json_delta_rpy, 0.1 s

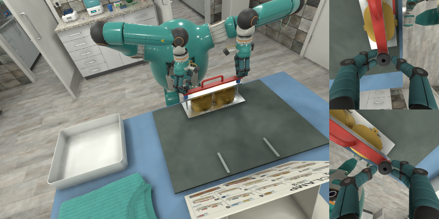R 398 -9 167, 1 -1 -100, 77 -64 2, 31, tips 0 -24 145, 12 23 147, -12 24 146. L 351 256 167, -1 -1 -100, -100 2 1, 32, tips 0 25 146, 12 -24 147, -12 -24 147. Base. Camera 1050 -49 686, -71 -8 -70, 6 98 -18

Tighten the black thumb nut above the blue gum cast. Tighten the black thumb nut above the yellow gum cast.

{"right": {"position": {"x": -0.3, "y": -0.6, "z": -0.1}, "rotation": {"roll": -0.2, "pitch": 0.0, "yaw": 11.8}}, "left": {"position": {"x": -0.3, "y": 0.1, "z": -0.5}, "rotation": {"roll": 0.1, "pitch": 0.3, "yaw": 11.7}}}
